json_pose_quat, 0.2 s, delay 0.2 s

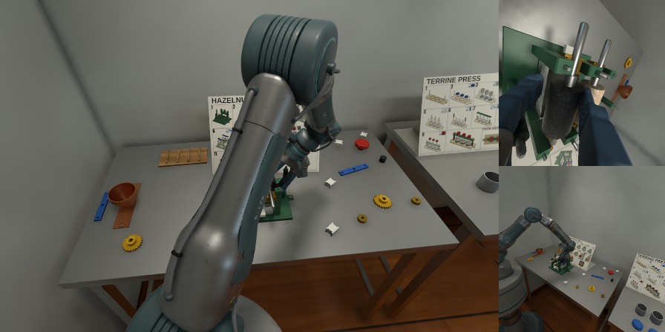R 491 -171 130, 1 64 -77, -1 77 64, 62. Base. Camera -79 -86 713, 74 -6 -67, -10 -100 -2
{"arm": {"position": [0.491, -0.171, 0.130], "rotation": [0.005, -0.002, 0.940, 0.342], "gripper": 0.062}, "base": [0.000, 0.000, 0.000]}

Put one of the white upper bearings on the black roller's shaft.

{"arm": {"position": [0.485, -0.221, 0.175], "rotation": [0.005, 0.019, 0.945, 0.325]}}
